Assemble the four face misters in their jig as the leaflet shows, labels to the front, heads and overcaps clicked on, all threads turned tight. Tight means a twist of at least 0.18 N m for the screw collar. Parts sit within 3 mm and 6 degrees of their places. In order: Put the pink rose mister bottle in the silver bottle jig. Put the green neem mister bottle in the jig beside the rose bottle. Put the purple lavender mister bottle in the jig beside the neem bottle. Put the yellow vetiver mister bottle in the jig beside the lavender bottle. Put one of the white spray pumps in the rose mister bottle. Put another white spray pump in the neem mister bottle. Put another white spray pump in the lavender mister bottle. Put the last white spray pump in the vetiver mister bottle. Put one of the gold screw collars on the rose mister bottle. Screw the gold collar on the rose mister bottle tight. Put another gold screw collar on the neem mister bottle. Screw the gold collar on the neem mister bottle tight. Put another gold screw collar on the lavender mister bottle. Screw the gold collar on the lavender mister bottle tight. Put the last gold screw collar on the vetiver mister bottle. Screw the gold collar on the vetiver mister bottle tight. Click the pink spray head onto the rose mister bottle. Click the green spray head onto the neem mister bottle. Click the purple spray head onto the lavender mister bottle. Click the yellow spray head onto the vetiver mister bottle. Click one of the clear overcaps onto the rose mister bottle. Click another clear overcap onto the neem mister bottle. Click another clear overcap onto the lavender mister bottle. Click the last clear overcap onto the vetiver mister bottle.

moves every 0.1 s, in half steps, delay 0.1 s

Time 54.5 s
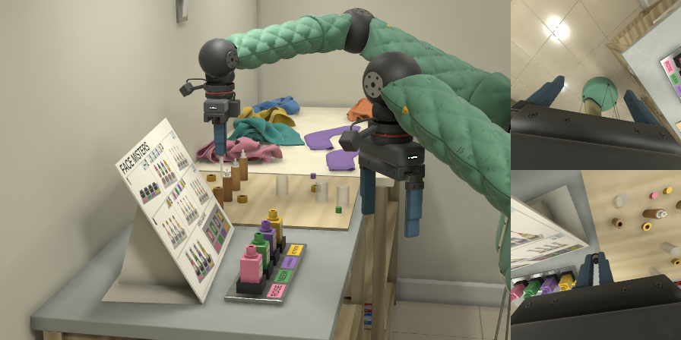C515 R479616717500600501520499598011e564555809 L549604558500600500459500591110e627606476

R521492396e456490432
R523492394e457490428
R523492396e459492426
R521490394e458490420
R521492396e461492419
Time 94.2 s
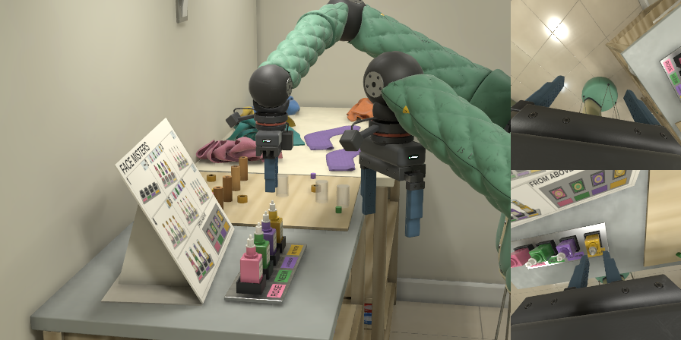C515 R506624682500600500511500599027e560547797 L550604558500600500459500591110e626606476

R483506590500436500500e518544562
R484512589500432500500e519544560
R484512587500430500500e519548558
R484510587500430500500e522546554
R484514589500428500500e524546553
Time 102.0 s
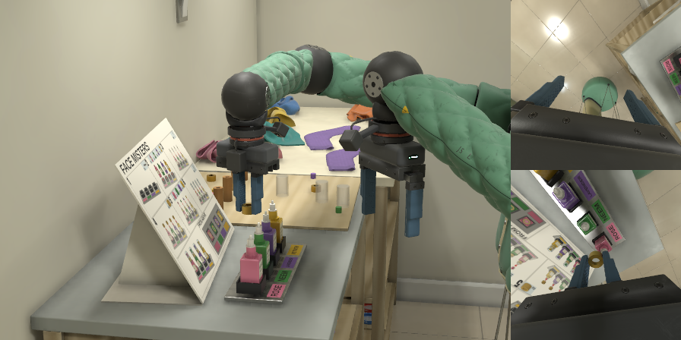C515 R495622625501600500585500447025e532572745 L549605558500600500459500591110e626605476

R504510488500490502500
R503502496
hold
hold
hold
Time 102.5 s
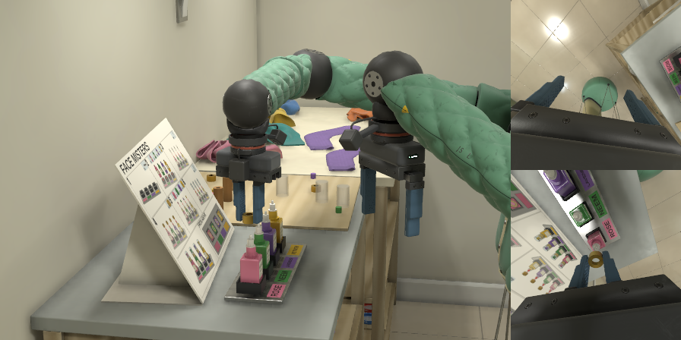C515 R495624622500600500588500453025e532573743 L549604558500600500459500591110e626605476

hold
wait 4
R504506503
R506518503
R504532503
R504540503
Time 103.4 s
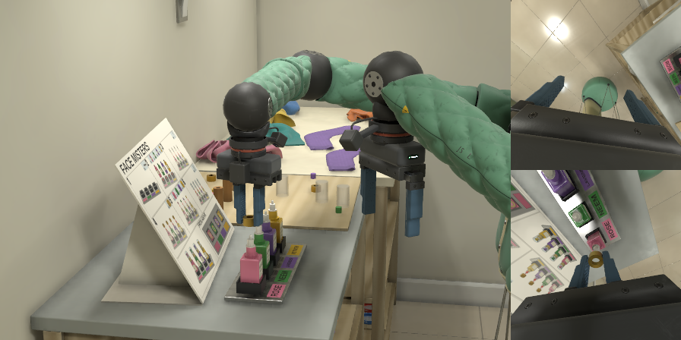C515 R496627622500600500588500453025e531576744 L549604558500600500459500591110e626605476

R504538503e494524489
R504526501
R502516500
R502512502
R502508502
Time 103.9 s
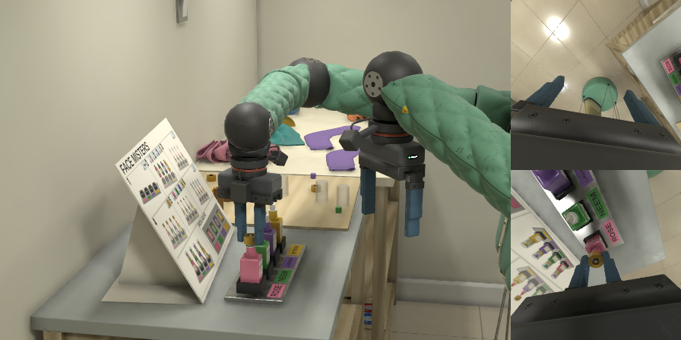C515 R496635622500600500588500453025e531579744 L549604558500600500459500591110e626605476

R502506502
hold
hold
hold
R504498501
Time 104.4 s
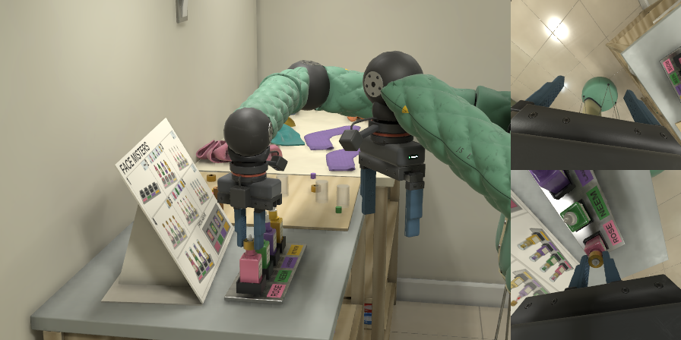C515 R495637622500600500588500453025e530580744 L549604558500600500459500591110e626605476

R504502501500508500500
R502502502500546500500e500500490
R502498502500586500500
R502498502500610500500e502486488
R502498500500614500500e503480484
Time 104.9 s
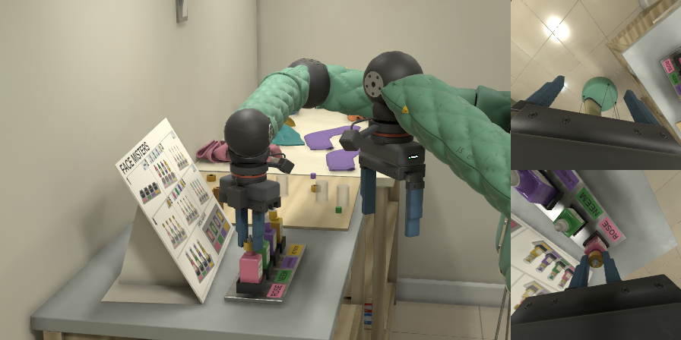C515 R496637622500600500562500422025e531578744 L549604558500600500459500591110e626606476

R502498500500616500500
R502498502500616500500e502484486
R502498502500616502500
R502498502500616502500e504476487
R502498502500614502500
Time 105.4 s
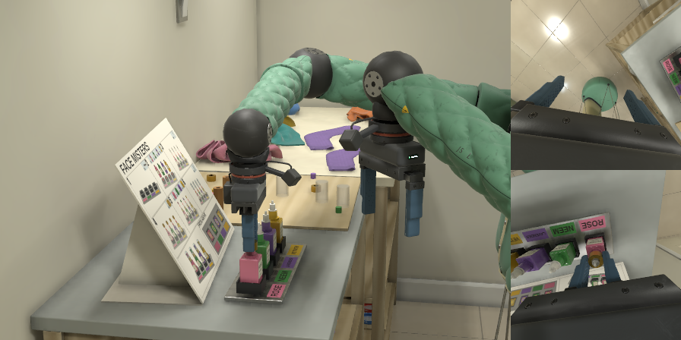C515 R496637622500600500464500407025e532571743 L549604558500600500459500591110e626605476

R502498502500614500500e507474485
R502498502500616500500
R502498502500616500500e507470479
R502498502500614502500
R502498502500616502500e507470479
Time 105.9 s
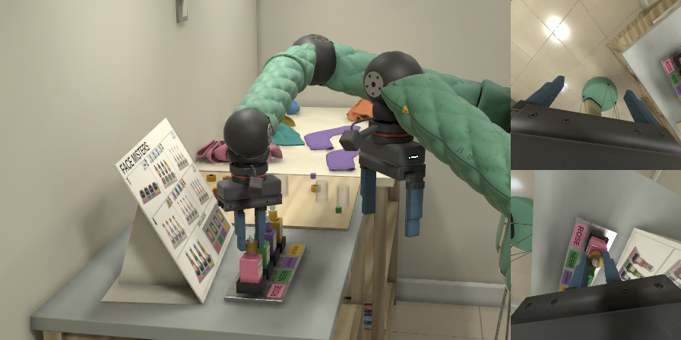C515 R496637622501600500401501483025e535562742 L549604558500600500459500591110e626605476

R502498502500614500500e510470477
R502498502500614500500
R502498502502612500500e510470473
R502498502502616500500e513462470
R502498502502616502500
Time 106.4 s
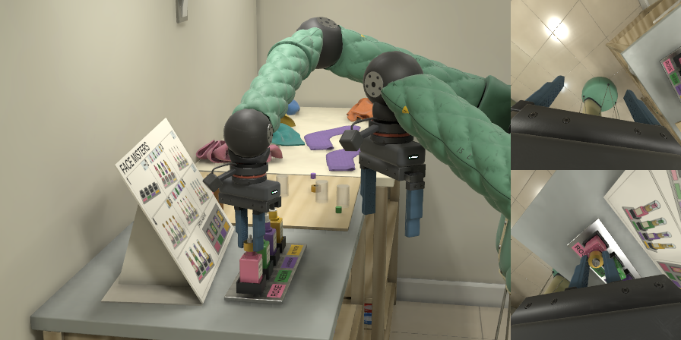C515 R496637622501600500434500575025e539551738 L549604558500600500459500591110e626605476

R502498502500616502500e516462466
R502498502500614500500
R502498502502614500500e519460459
R502498502502614500500
R502498502502616500500e524458453
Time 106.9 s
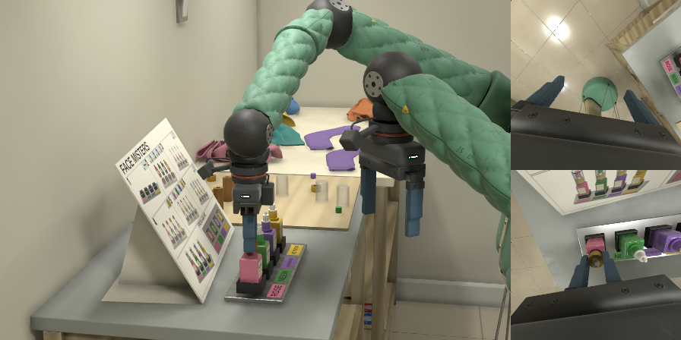C515 R496638622500600500531500595025e544539732 L549604558500600500459500591110e626605476

R502498502500614500500
R504498503502614502500e529458448
R504498503502616502500e532458442
R502498502500606500500
R502496502500568500500e515484460
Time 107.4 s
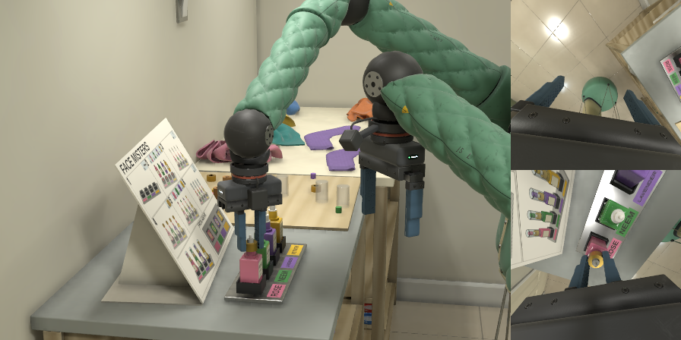C515 R496638622500600500598500522025e553526721 L549604558500600500459500591110e626605476

R502496502500526500500
hold
hold
R502498502500500502510
R502498502500500502509
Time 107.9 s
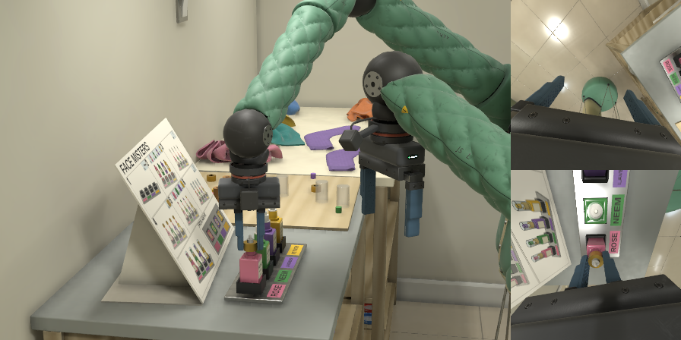C515 R496638622501600500600499502025e554524720 L549604558500600500459500591110e626605476

hold
hold
R504496501500492500500
R504496501500456500500
R504496501500418500500e464548521
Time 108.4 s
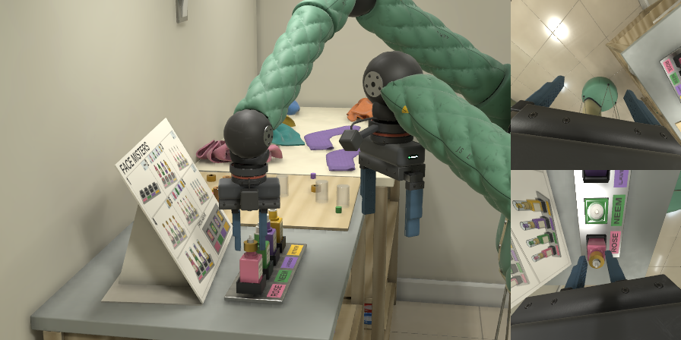C515 R496638622500600500600500507034e553526722 L549604558500600500459500591110e626605476

R501498504500396500500
R502498502500394500500e461560526
R502500502500394500500
R502498500500392500500e465560519
R502496500500390500500
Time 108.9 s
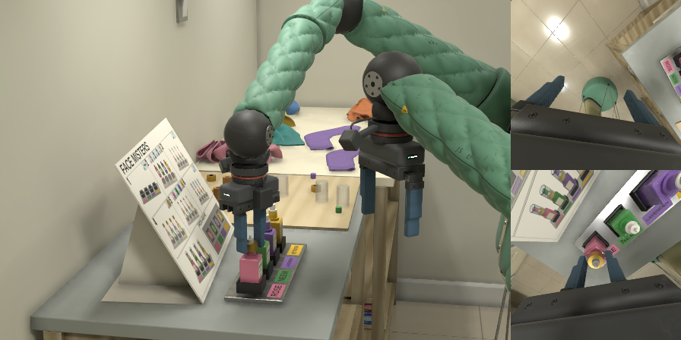C515 R496638622500600500555500583034e545538731 L549604558500600500459500591110e626606476

R504496501500392500500e469556513
R502498502500394500500
R502498502500396500500e474554508
R502500502500392500500
R504498501500394500500e479550505
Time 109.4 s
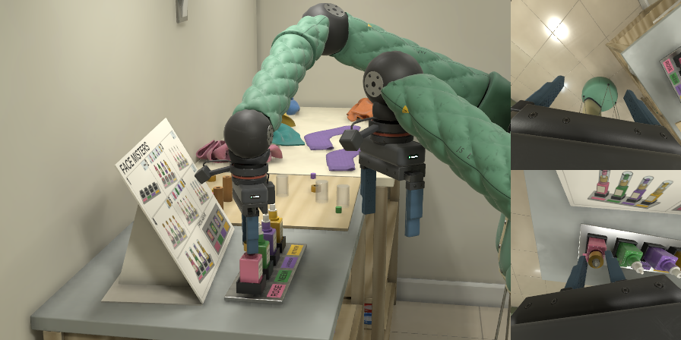C515 R495638622500600500463500593034e539550738 L549604558500600500459500591110e626605476

R504498501500392500500
R502496500500394500500e482548501
R502498502500394500500e484544499
R502498502500392500500
R504498503500392500500e484546499
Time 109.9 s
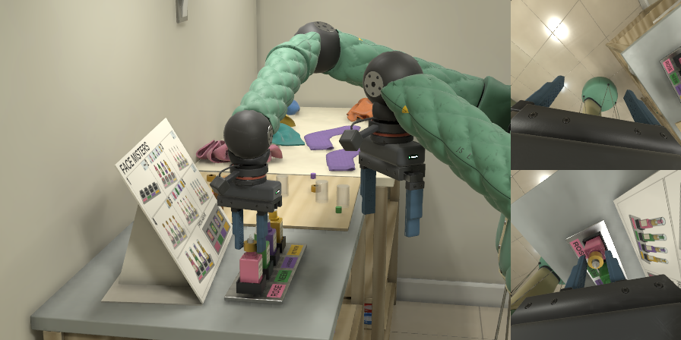C515 R496638622500600500402500522034e535561741 L549604558500600500459500591110e626606476

R502498502500394500500
R502496500500396500500e488538496
R504500501500394500500
R502496500500394500500e491536494
R502498502500394500500
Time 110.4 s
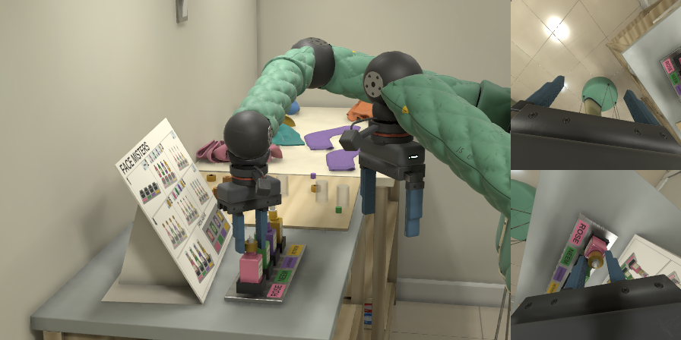C515 R496638622500600500426500432034e533570743 L549604558500600500459500591110e626606476

R502496502500394500500e491532492
R504498503500400500500
R504498501500436500500
hold
hold
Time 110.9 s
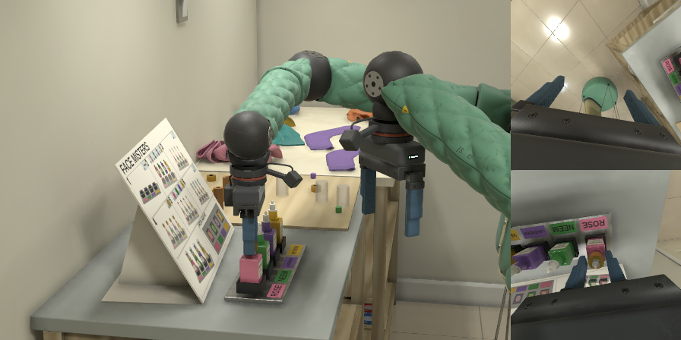C515 R496638622500600500493500400034e531575744 L549604558500600500459500591110e626605476

R502496502498500500466
hold
hold
hold
R504498501502508500500e499500484
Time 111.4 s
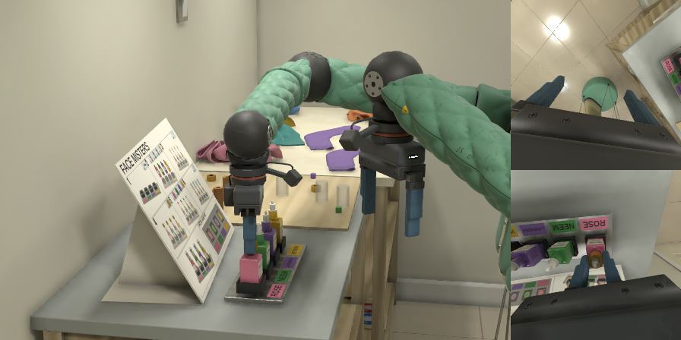C515 R495638622501600500494500400025e531575744 L549604558500600500459500591110e626605476

R504498501502546500500e502488486
R502498500500588502500
R502498502500608500500e504480487
R502498502500612500500
R502498502500612500500e505476483
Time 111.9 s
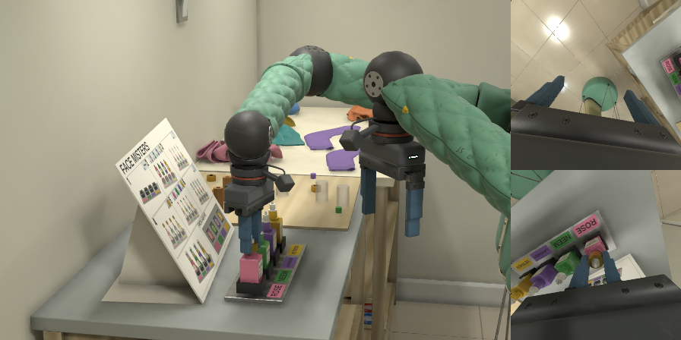C515 R496638622501600500437500422025e533569743 L549604558500600500459500591110e626606476

R502498502500614500500
R502498502500614500500e507474483
R502498500500614500500
R502498500502616500500e510468477
R502498502502614500500
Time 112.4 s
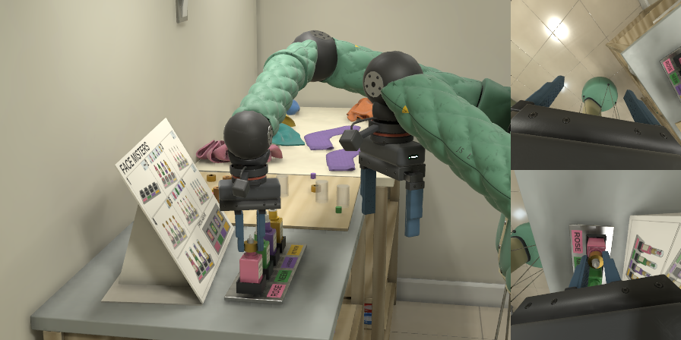C515 R496638622500600500401500513025e536560741 L549604558500600500459500591110e626606476

R502498502500614502500e510468477
R502498502500612502500e512466476
R502498502500614500500e513464470
R502498502500612500500
R502498502500612500500e513466468
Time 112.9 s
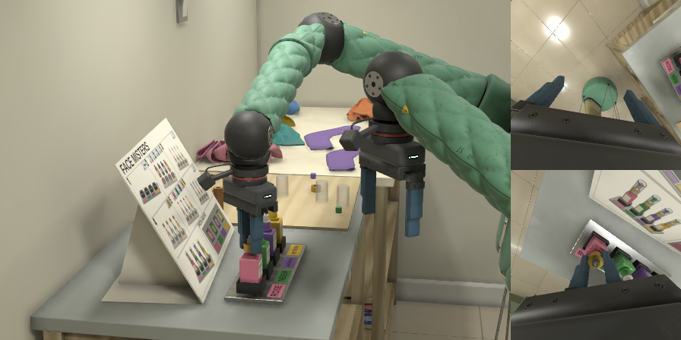C515 R496638622500600500460500592025e540549737 L549604558500600500459500591110e626606476

R502498502500612500500
R502498502502616500500e519460459
R502498502502616500500
R502498502502614502500e524458453
R502498502500614502500e526458452
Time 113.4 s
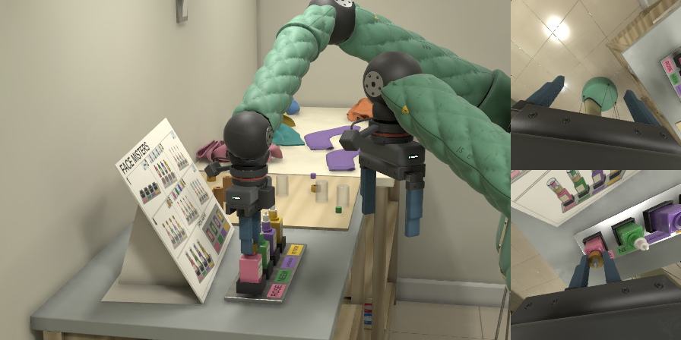C515 R496638622500600500558500582025e546537730 L549604558500600500459500591110e626605476

R502498502500612500500
R502498502500614500500e527462446
R502498502500612500500
R504498503502606502500e532464440
R504498503502570502500
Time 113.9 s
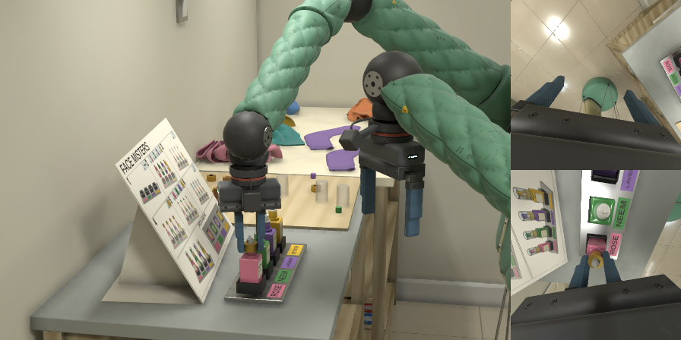C515 R495639622501600500600499494025e555524719 L549604558500600500459500591110e626605476

hold
R502496502500504500500
hold
R502496502500500500510
R502496502500500500509
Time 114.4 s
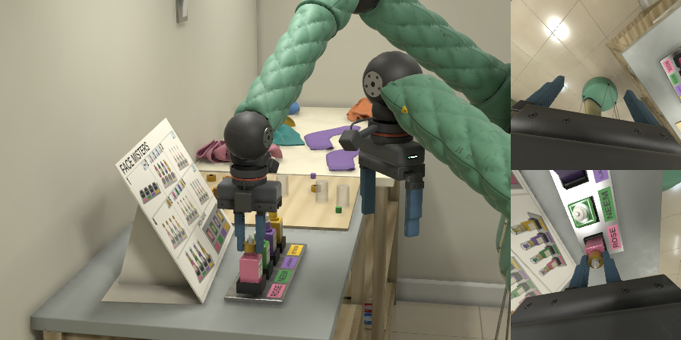C515 R496639622500600500596500474025e556522717 L549604558500600500459500591110e626605476

hold
hold
R504498501500492500500
R504498501500454500500e477530506
R502498502500414500500
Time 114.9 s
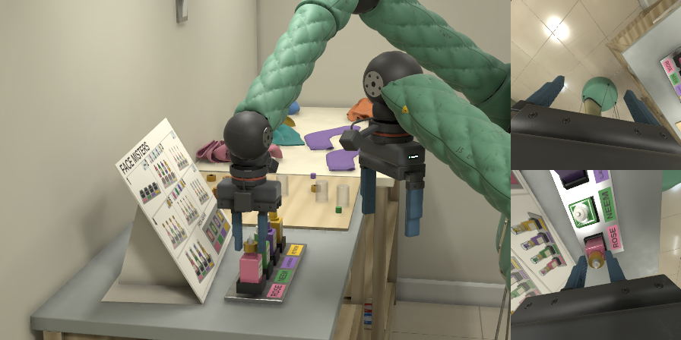C515 R496639622500600500598500479034e555524719 L549604558500600500459500591110e626605476

R501498504500392500500e456560535
R501498504500388500500
R502496500500388500500e459562528
R502498500500388500500
R504498501500388500500e466560521
